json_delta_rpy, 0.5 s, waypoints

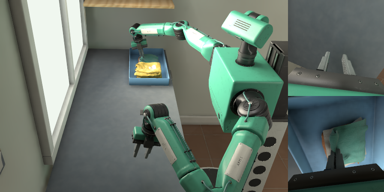R 458 -843 830, -25 0 -97, -97 1 25, 3. L 498 267 939, 24 1 -97, -97 -9 -24, 35. Base. Camera 542 1113 1782, -5 -83 -55, -100 3 3

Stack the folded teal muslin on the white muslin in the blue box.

{"right": {"position": {"x": 16.0, "y": 0.1, "z": 8.7}, "rotation": {"roll": -0.3, "pitch": -5.2, "yaw": 0.5}, "grip": 0.36}, "left": {"position": {"x": 0.4, "y": -0.1, "z": -0.3}, "rotation": {"roll": -0.1, "pitch": 0.0, "yaw": 0.0}}}
